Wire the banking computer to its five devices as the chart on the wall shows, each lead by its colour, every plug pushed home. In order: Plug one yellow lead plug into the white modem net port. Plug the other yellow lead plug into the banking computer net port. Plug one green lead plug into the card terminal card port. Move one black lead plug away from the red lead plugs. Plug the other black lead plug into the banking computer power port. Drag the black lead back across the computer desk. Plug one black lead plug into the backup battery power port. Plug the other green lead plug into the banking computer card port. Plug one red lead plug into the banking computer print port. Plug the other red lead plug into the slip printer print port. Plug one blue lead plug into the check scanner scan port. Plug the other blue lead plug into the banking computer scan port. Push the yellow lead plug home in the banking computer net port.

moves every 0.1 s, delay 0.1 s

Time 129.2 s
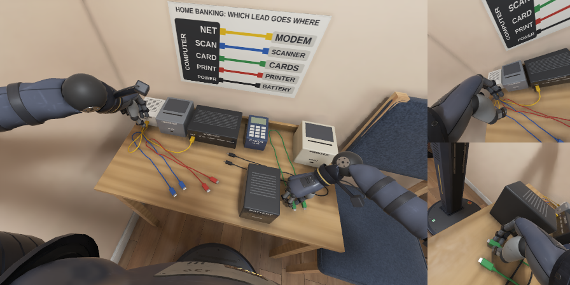C555 R573662307502599486400501492007t515537624i523559626m506559625r490540563l479539556e625594249 L445605354513599502513500401023t515473624i524434625m507434625r490460566l479461560e372549286 E509554

R498480511500523500500t503524490i498487495m499488494r500500497l500500498
R499485515500528500500
R500490518500530501500r500501497l500501498
R500494520500531501500
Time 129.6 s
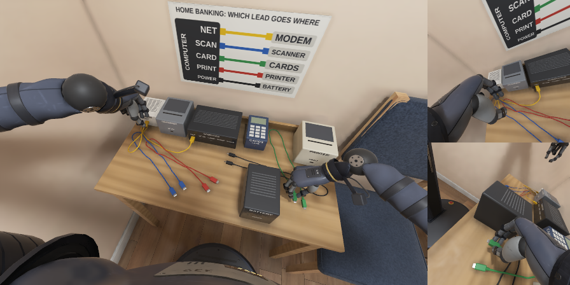C555 R572653312498599486403501525007t515536624i524559625m506559625r491540559l479540553e628590245 L445605354513599502513500401023t515473624i524434625m507434625r490460566l479461560e372549286 E509554

R502497522500531500500t502523491i498488496l500501498
R502499523500531500500m499489495r499501499
R502498523501531500500t502522491r499501499l500501499
R501499522501531499500i497489496
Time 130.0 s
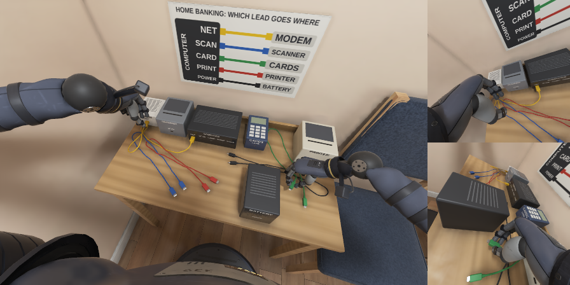C555 R572652321491599489425501566007t515536624i524559626m506559625r490541557l479541551e629590242 L445605354513599502513500401023t515473624i524434625m507434625r490460566l479461560e372549286 E509554

R498499522500531499500t503521492r500501499
R495500523500531500500
R491500523501532500500
R488501522500532500500
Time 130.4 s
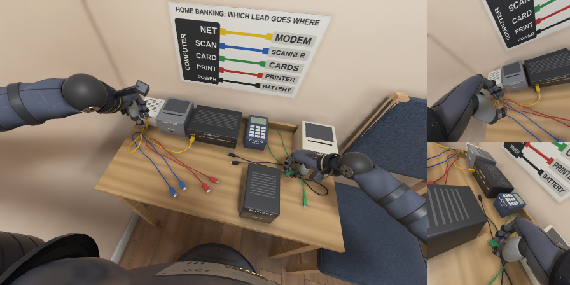C555 R572651331488599493458501591007t515536624i523559626m505559625r490542556l478542551e625595243 L445605354513599502513500401023t515473624i524434625m507434625r490460566l479461560e372549286 E509554

R485501522500531499500
R482500520500531499500
R479497517500532499500
R474496513500532499500
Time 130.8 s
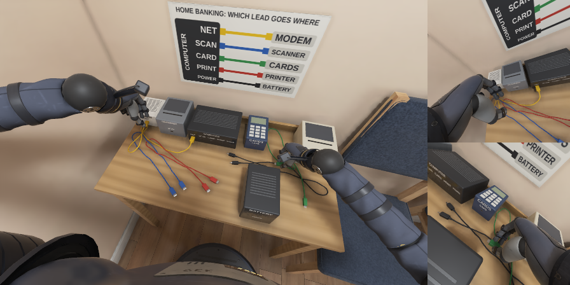C555 R565651342486599501511500599007t515536624i523559626m505558625r490543556l478542551e612610248 L445605354513599502513500401023t515473624i524434625m507434625r490460566l479461560e372549286 E509554

R470496511500531499500t502521492m500491496
R468499510499531499500
R468501509499531499500i499489496
R469503507499529499500t502520492
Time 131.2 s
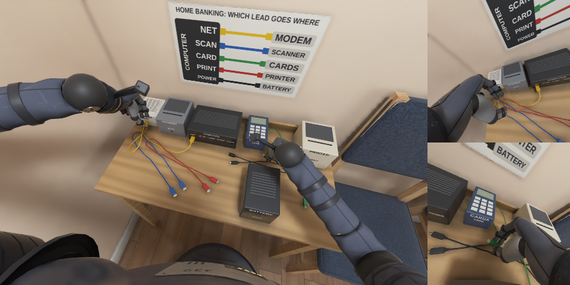C555 R553650348488599508556500583007t515536624i523559626m506558625r490543556l478542551e589621257 L445605354513599502513500401023t515473624i524434625m507434625r490460566l479461560e372549286 E509554

R472505506499526499500e453504521
R479505505500519499500
R487503503500511499500
R495501501500505500500
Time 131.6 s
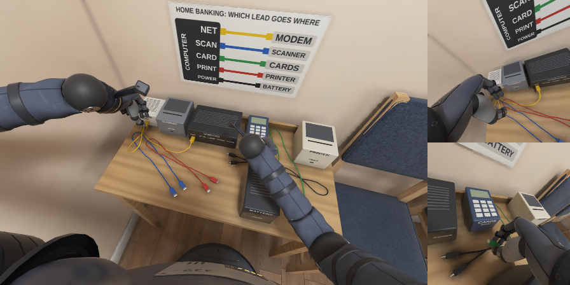C555 R542652350493599511583500556008t515536624i524559626m506559625r490543556l478542551e569624266 L445605354513599502513500401023t515473624i524434625m507434625r490460566l479461560e372549286 E509554

hold
R500501499
hold
hold
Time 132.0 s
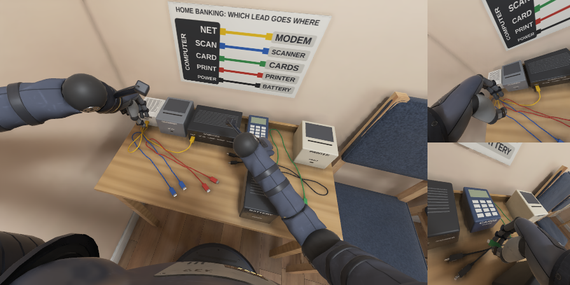C555 R540652351493599512585500552008t515536624i524559626m506559625r490543556l478542551e566624267 L445605354513599502513500401023t515473624i524434625m507434625r490460566l479461560e372549286 E509554

hold
R501501501500505500500
R502503503500510500500
R502505506501517500500
R502506507502523500500e479495513
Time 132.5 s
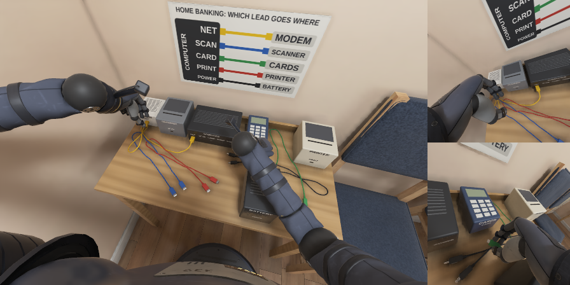C555 R541653352494599512589500546008t515536624i524559626m506559625r490543556l478542551e564624268 L445605354513599502513500401023t515473624i524434625m507434625r490460566l479461560e372549286 E509554

R502507508502526500500e484491519
R503507509502527500500e489487524
R504508509501526500500e491484526
R503508508501524500500e492483525
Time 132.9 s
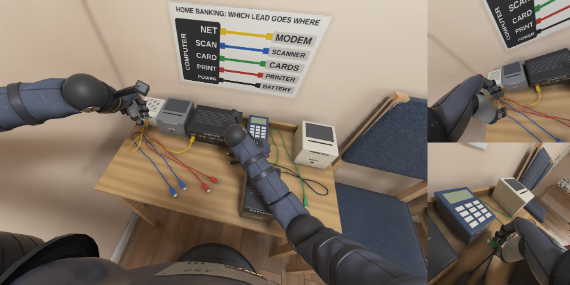C555 R542656355499599517600499509008t515536624i524559626m506559625r490543556l478542551e557620275 L445605354513599502513500401023t515473624i524434625m507434625r490460566l479461560e372549286 E509554

R502507506501519500500e494485521
R501505504500513500500e497489515
R501502502e499494508
R500500501500502501500
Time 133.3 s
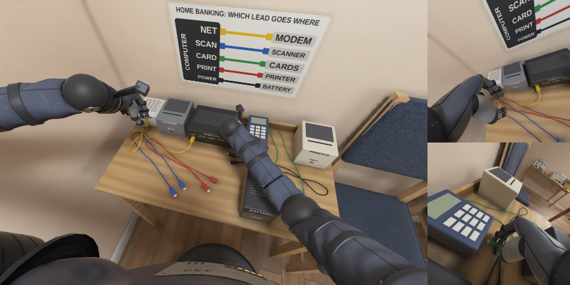C555 R543659358505598517598499480008t515536624i524559626m506559625r490543556l478542551e554614284 L445605354513599502513500401023t515473624i524434625m507434625r490460566l479461560e372549286 E509554

hold
hold
R501500503
R502499506499500500500e502494508
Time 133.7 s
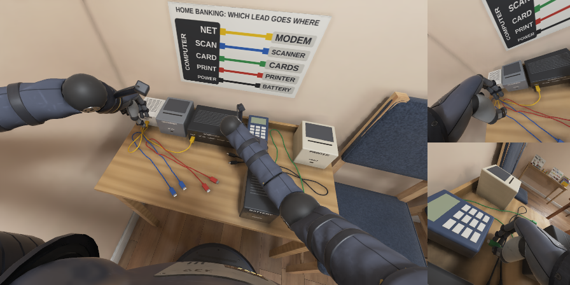C555 R543660358504598517598500478008t515536624i524559626m506559625r490543556l478542551e554613285 L445605354513599502513500401023t515473624i524434625m507434625r490460566l479461560e372549286 E509554

R502499507e503492510
R502500506e503493509
R501500506500501500500e501493508
R501500506e500493508
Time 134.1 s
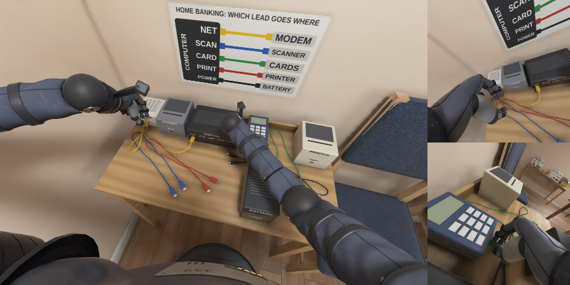C555 R544660361504599516598499478008t515536624i524558626m506559625r490543556l478542551e555610288 L445605354513599502513500401023t515473624i524434625m507434625r490460566l479461560e372549286 E509554

R500500505
hold
hold
Ri498489496m500489495
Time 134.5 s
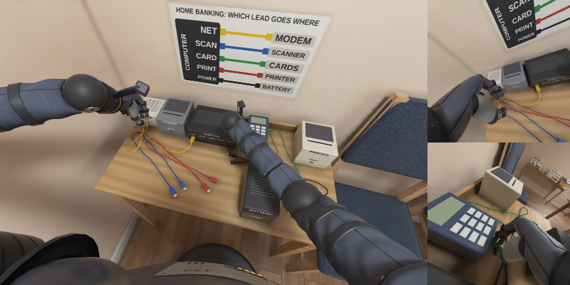C555 R544660362505599516597499477007t514536624i524558625m506559625r490543556l478542551e555609290 L445605354513599502513500401023t515473624i524434625m507434625r490460566l479461560e372549286 E509554

hold
R500500503t504524490i498487495m500488494
R500500504500501500500t505531485i497483492m499484491
R500500506t505532484e501495506
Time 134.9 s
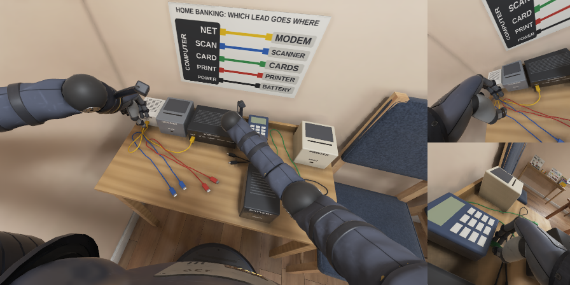C555 R544660363505599515597499477007t514536624i524558625m507559625r490543556l478542551e555609291 L445605354513599502513500401023t515473624i524434625m507434625r490460566l479461560e372549286 E509554

R500500508t506533484i496483493m498483491e502493508
R501500509501501500500e500492507
R501500509t509533484m500482491e499492507
R501500508e500493506
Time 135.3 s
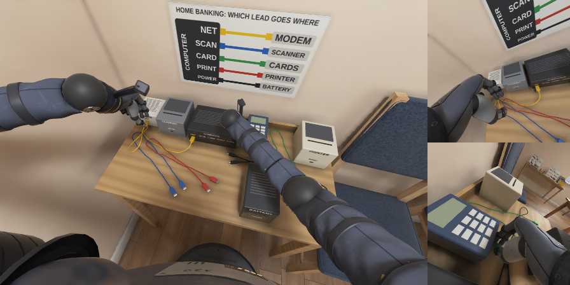C554 R544660364505599515597499475007t510537624i521557625m503559625r490543556l478542551e555606293 L445605354513599502513501401023t515473624i524434625m507434625r490460566l479461560e372549287 E509554

R501500508e500495505
R499501507501500501500
Rt513532485m494481490
hold
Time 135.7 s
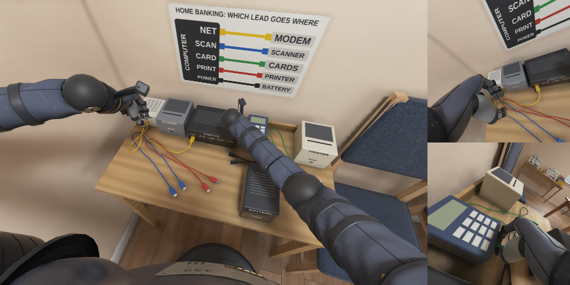C554 R544660365505599515597499474006t509537623i522556625m511559625r490543556l478542551e555605295 L444605354513599502513500401023t515473624i524434625m507434625r490460566l479461560e372549287 E509554

Rt510525490i499488495m495484492
R499501505t503509497i500496498m498495498
R500501504t499500500i500501500m500501500
R500501502t499498500i499502500m501502500e505498502
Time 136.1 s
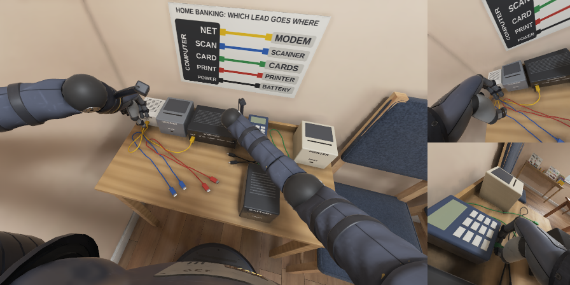C554 R544660365505599515597500474007t509536624i522557625m510560625r490543556l478542551e555605295 L445605354513599502513500401023t515473624i524434625m507434625r490460566l479461560e372549287 E509554

R501502500t501497500i499503500m501503500e507498503
R502501499t501496500i499504500m501503500e506499502
R501500497500500500500t504494500i501504500m499503500r500500503l500498504e505500501
Rt505495501i501504501r500499504l500499503e505499501
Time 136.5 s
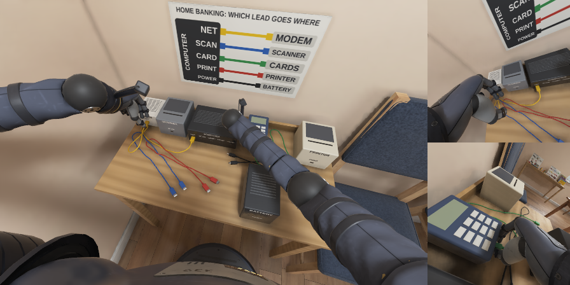C555 R545660364505599516597500475015t509532624i522561625m510564626r490543556l478542551e557604295 L445605354513599502513500401023t515473624i524434625m507434625r490460566l479461560e372549286 E509554

R500497498t504498501m497500500r500498507l501498506
R500490498t503500500i501502500r500499504l500500503
R500485497m498500500r500501503l500500503
R500484497m499500500r500500502l500500502
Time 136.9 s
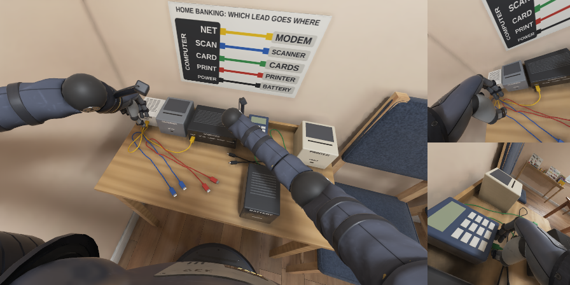C555 R545657363505599516597500475020t514529624i523564625m507564626r490541563l478540557e559604295 L445605354513599502513500401023t515473624i524434625m507434625r490460566l479461560e372549286 E509554

R497485499501499500500r500500502e510491507
R496486501e523472520
R501488498499501500500r500499501l501500501e526466523
R504489496r500499501e517478513
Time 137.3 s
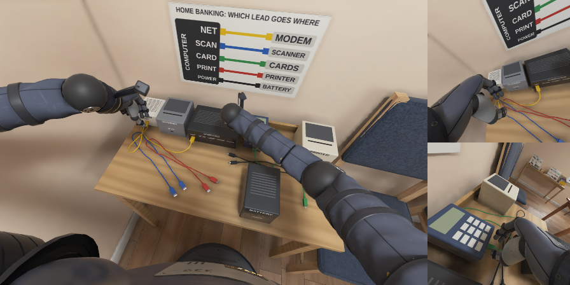C555 R544650363505598517597500475020t515529624i524564625m507565626r490541565l478540558e565599299 L445605354513599502513500401023t515473624i524434625m507434625r490460566l479461560e372549286 E509554

R502489497r500499501e510486507
R500486498l500499501e509483509
R499474499e513468515
R499463499e516455518
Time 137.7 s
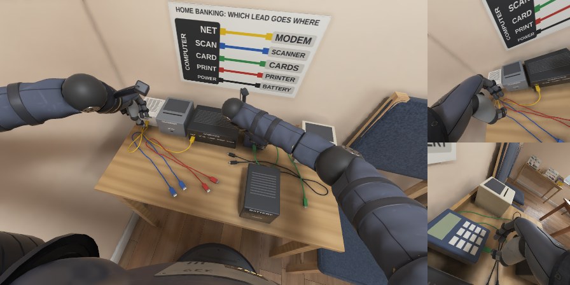C555 R544644362505599516597500474020t515529624i524564625m507565626r490540566l479539560e571590304 L445605354513599502513500401023t515473624i524434625m507434625r490460566l479461560e372549286 E509554

R501467499e512461514
R501479499e506476508
R500490500e502487504
R500496500e500497501
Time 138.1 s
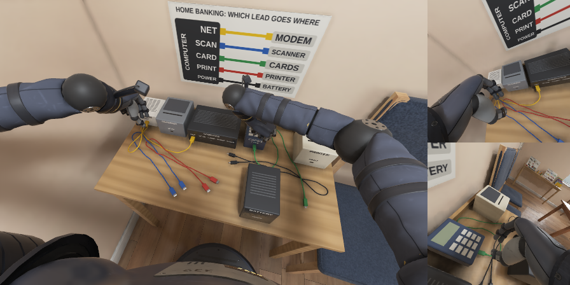C555 R544632362505599516597500474020t515529624i524564625m507565626r490540566l479539560e576575310 L445605354513599502513500401023t515473624i524434625m507434625r490460566l479461560e372549286 E509554

Re500500500
hold
hold
hold
B500500495
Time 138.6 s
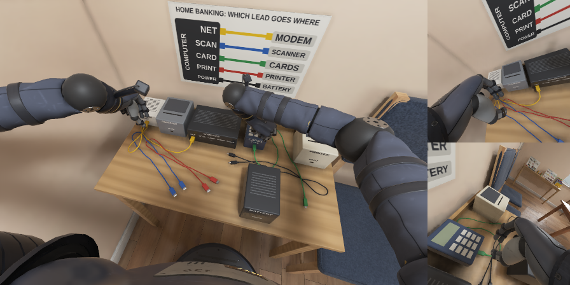C555 R544632361504599516597500474020t515529624i524564625m507565626r490540566l479539560e577574310 L445605354513599502513500401023t515473624i524434625m507434625r490460566l479461560e372549286 E509554

B500500484
B500500471
B500500460
R503500500 L503500500 B500500450
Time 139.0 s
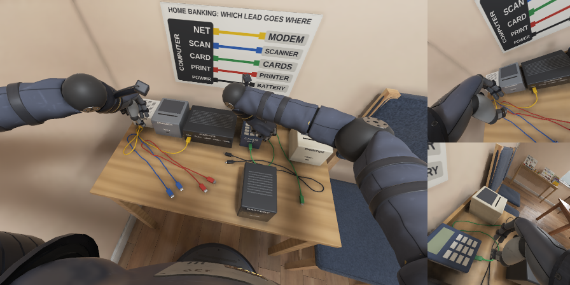C555 R544632361505599516597500474020t515529624i524564625m507565626r490540566l479539560e577574310 L445605354514599502513500401023t515473624i524434625m507434625r490460566l479461560e373549286 E509554

B500500442
R501500500 L501499500 B500500435
L501499500 B500500429
B500500425
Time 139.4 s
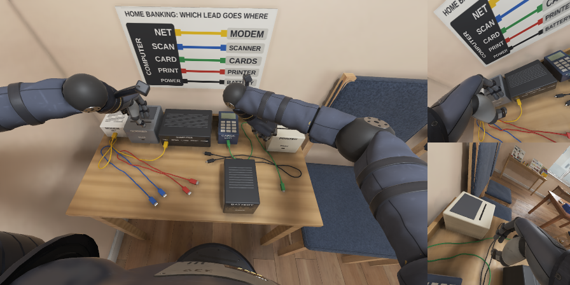C555 R545632361505599516597500474020t515529624i524564625m507565626r490540566l479539560e577573310 L445605354513599502513500401023t515473624i524434625m507434625r490460566l479461560e372549286 E509554

R501500499 L501500500 B500500424
B500500425
B500500428
B500500432
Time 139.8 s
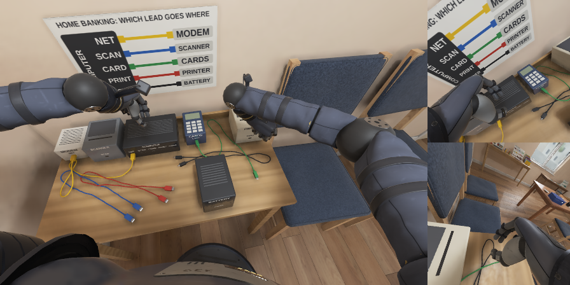C555 R545632361504599516597500474020t515529624i524564625m507565626r490540566l479539560e577574310 L445605354513599502513500401023t515473624i524434625m507434625r490460566l479461560e372549286 E509554

B500500438
B500500445
R499500500 B500500455
L499500499 B500500466
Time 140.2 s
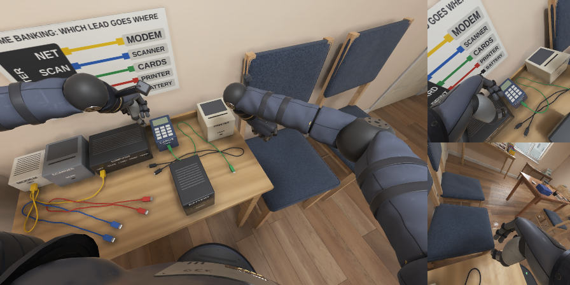C555 R545632361504599516597500474020t515529624i524564625m507565626r490540566l479539560e577574310 L445605354513599502513500401023t515473624i524434625m507434625r490460566l479461560e372549287 E509554

L498500499 B500500477
B500500489
R498499500 L498500499
hold
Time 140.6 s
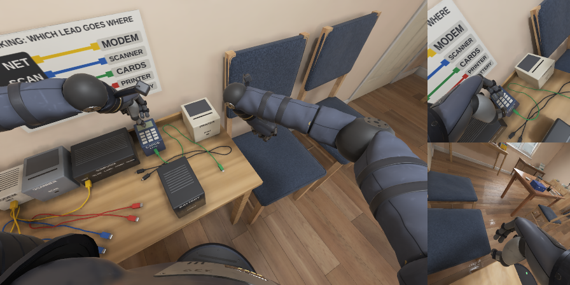C555 R544632361504599516597500474020t515529624i524564625m507565626r490540566l479539560e577574310 L445605354513599502513500401023t515473624i524434625m507434625r490460566l479461560e372549286 E509554

hold
hold
hold
L499501501500496500500t500501500i500499500m500499500
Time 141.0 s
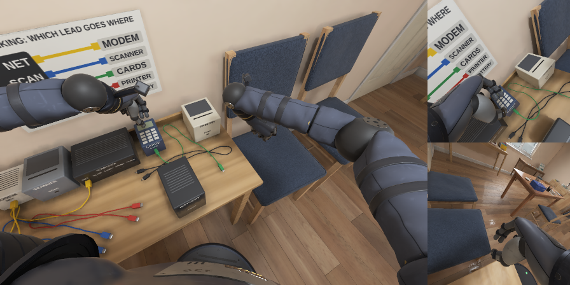C555 R544632361504599516597500474020t515529624i524564625m507565626r490540566l479539560e577574310 L445605354513599502513500401023t515473624i524434625m507434625r490460566l479461560e372549286 E509554

L497504503500491500500
L495507507500485500500
L493510510500478500500
L492511512500473500500
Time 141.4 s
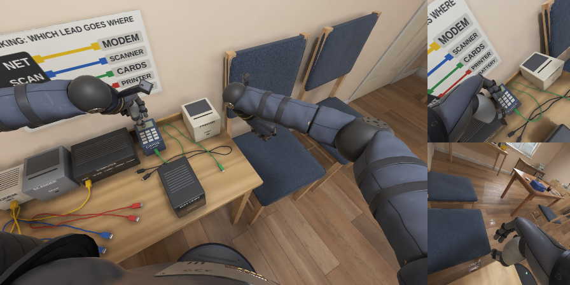C555 R544632362504599516597500474020t515529624i524564625m507565626r490540566l479539560e577574310 L444607355513599503522500402025t515473625i524433625m507433625r490460566l479461560e374549289 E509554

L491513512500471500500
L490513512500470501500
L490513512500469501500
L492513511500469500500e521504525
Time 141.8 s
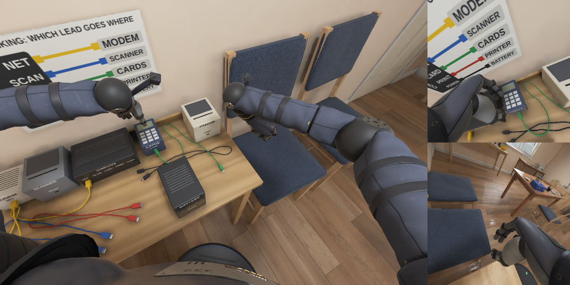C555 R544632361504599516597500474020t515529624i524564625m507565626r490540566l479539560e577574310 L439612360511599508560500420025t515474625i524433625m507433625r490460566l479461560e380552299 E509554

L493512508500470500500
L495510504500470501500
L497510500500470501500
L498510498500470500500
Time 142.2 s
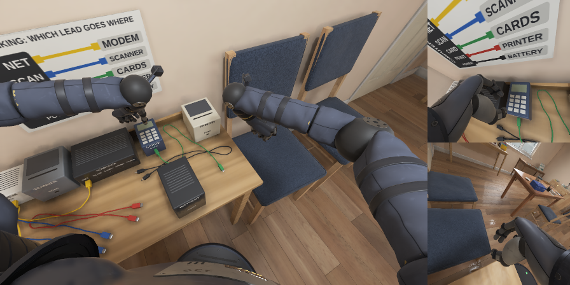C555 R544632361504599516597500474020t515529624i524564625m507565626r490540566l479539560e577574310 L435618365505599513592500461025t515474625i524433625m507433625r490460566l479461560e389554308 E509554

L499509497500470500500e518503515
L499509495500469500500e518495515
L499509496500469500500e519489515
L499509496500470500500e519488514
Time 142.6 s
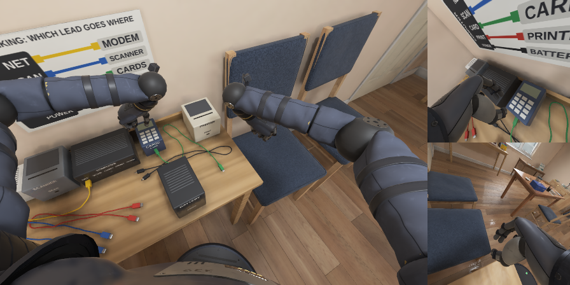C555 R544632361505599516597500474020t515529624i524564625m507565626r490540566l479539560e577573310 L434622363499599514600500507025t515474625i524433625m507433625r490460566l479461560e397556315 E509554

L499508496500470500500e517487512
L499509496500470500500e517487511
Re500499500 L498508496500470500500e515493509
L498508496500470500500e509502505
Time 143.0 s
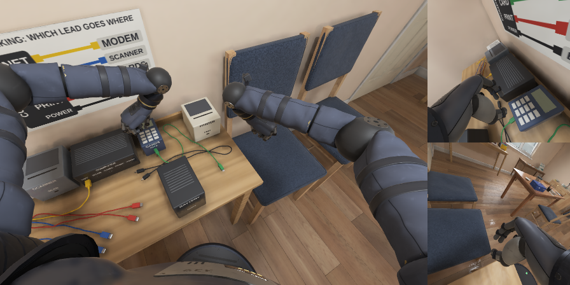C555 R544632361504599516597500474020t515529624i524564625m507565626r490540566l479539560e577573310 L434626361493599512586500551025t515474625i524433625m507433625r490460566l479461560e405550321 E509554

L498509496500470500500e507510504
L499509496500470500500
L499510496500470499500
L499511495500470499500
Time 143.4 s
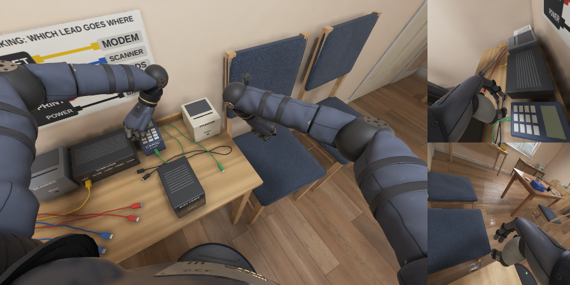C555 R544632361504599516597500474020t515529624i524564625m507565626r490540566l479539560e577573310 L433630360488599508553500585025t515474625i524433625m507433625r490460566l479461560e408553323 E509554

L500511493500470500500
L501514488500470500500
L503518484500470500500
L505520481500470500500
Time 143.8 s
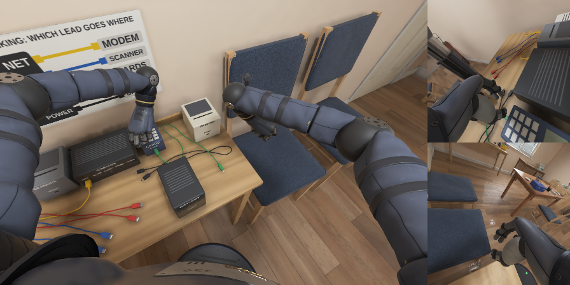C555 R544632361504599516597500474020t515529624i524564625m507565626r490540566l479539560e577573310 L433635357486599502515500599025t515474625i524433625m507433625r490460566l479461560e406558321 E509554

L506521480500470499500
L506521479500470499500
L506521479501470500500
L506520480501472500500
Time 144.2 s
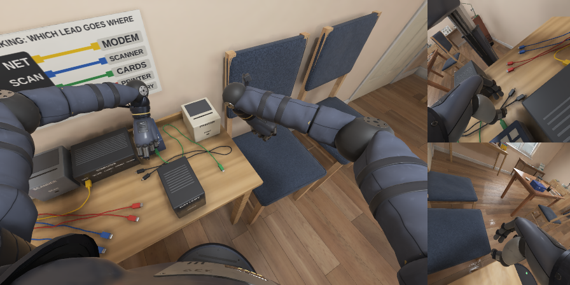C555 R544632361504599516597500474020t515529624i524564625m507565626r490540566l479539560e577573310 L435644348486599495469500595025t515474625i524433625m507433625r490460566l479461560e399564316 E509554

L505517482500476499500
L503512487500482499500
L502507493500489499500
L502503497
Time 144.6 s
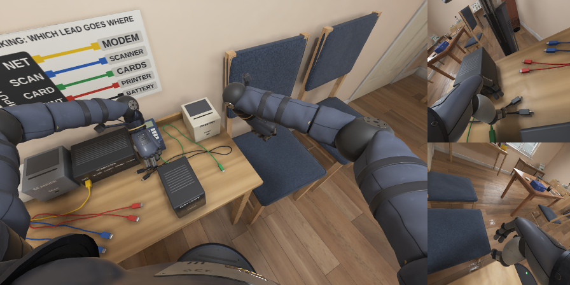C555 R544632361504599516597500474020t515529624i524564625m507565626r490540566l479539560e577573310 L438652340489599491434500575025t515474625i524433625m507433625r490460566l479461560e392567309 E509554

L500501499500499500500
hold
hold
L498505497
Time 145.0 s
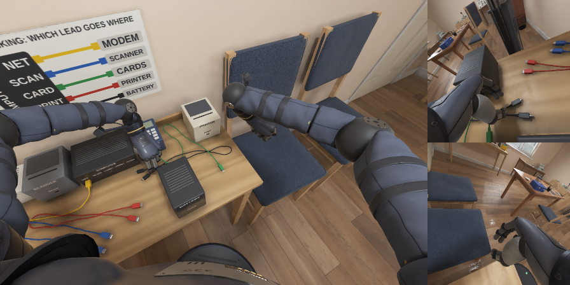C555 R544632361504599516597500474020t515529624i524564625m507565626r490540566l479539560e577573310 L438653339490599490429500571025t515474625i524433625m507433625r490460566l479461560e391567308 E509554

L495510495
L492517493
L491521491
L493520492
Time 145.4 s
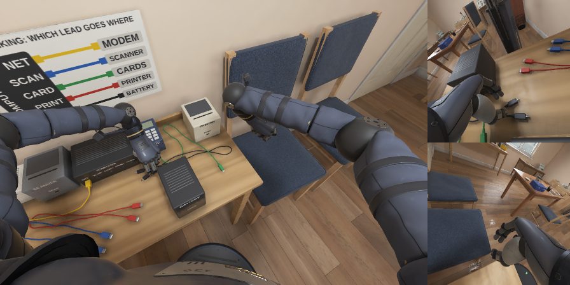C555 R544632361504599516597500474020t515529624i524564625m507565626r490540566l479539560e577573310 L436658337490599490429500571025t515474625i524433625m507433625r490460566l479461560e390569307 E509554

L496515495501499500500
L498510498
L499506499500500500500
hold
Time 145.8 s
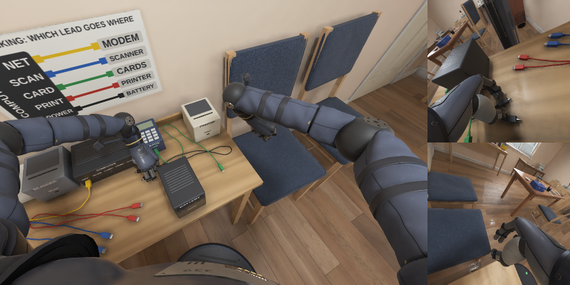C555 R544632361504599516597500474020t515529624i524564625m507565626r490540566l479539560e577573310 L434665334490599490429500570025t515473624i524433625m507433625r490460566l479461560e390572306 E509554

hold
hold
Lt500494500i500504500m500505500
L500500501500501500500
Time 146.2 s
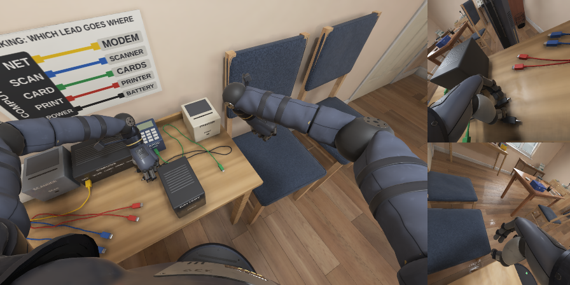C555 R544632361504599516597500474020t515529624i524564625m507565626r490540566l479539560e577573310 L434666334490599490429500570025t515473624i524433625m507434625r490460566l479461560e391572306 E509554

L500500501i500504500
Lt500495500i500504500m500505500
Lt500495500i500504500m500505500
Lt500495500i500504500
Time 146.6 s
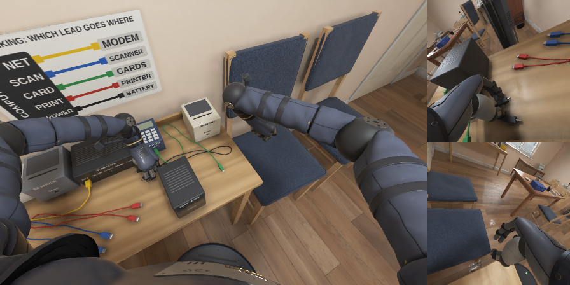C555 R544632361504599516597500474020t515529624i524564625m507565626r490540566l479539560e577573310 L434666334490599490430500571015t515468625i524437625m507438625r490460566l479461560e391572306 E509554

R497500498501496500500 Lt500500499i500504500m500499500
R493500497501491500500 L500499500t501492497i499502499m499503498
R488499494501485500500 L500497500t502480493i498507497m499509496r500500498l500499498
R483498492502479500500 L500495499t504471488i498511495m499514494r500500497l501500497
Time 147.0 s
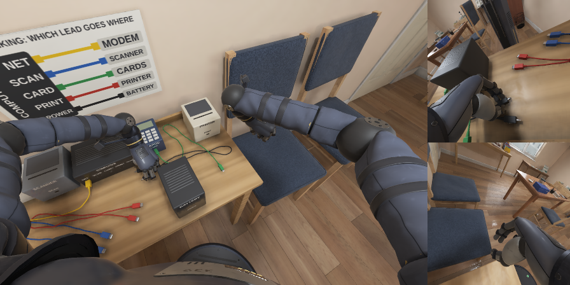C555 R543632361503598517598500481020t515529624i524564625m507565626r490540566l479539560e577573310 L434665334490599490430500571010t515466624i524441625m506440625r490460566l479461560e391572306 E509554

R479499490504473500500 L498488497500502500500t504468485i498515494m499516492l501499497
R477499489504471500500e510493499 L495482495500504500500i498516494r500500497l501499497
R477498489504470501500e511491499 L489480490500508500500t503470486i497515494r500500497
R477498490503470501500e512492498 L484481483500513500500t503471486l500500498
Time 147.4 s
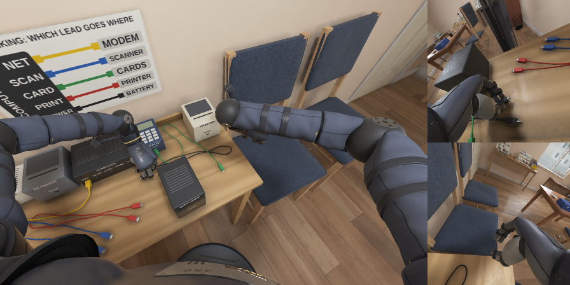C555 R533631357496598521598500519020t515529624i524564625m507565626r490540566l479539560e581572309 L433660333490599491432500573007t515463624i524441625m506441625r490460562l479460556e388569305 E509554

R477499489503470502500e512492498 L488485477500518500500t503472488i497514495m500514493r500500497l500500498
R477499490503470502500 L495491472500522500500t503474488l500500498
R477499490503470503500 L507494470499525500500t503474489i499514495r500499497l500499498
R477498490502470503500 L517495468499526501500t502475489i499513495m499513494l500499498
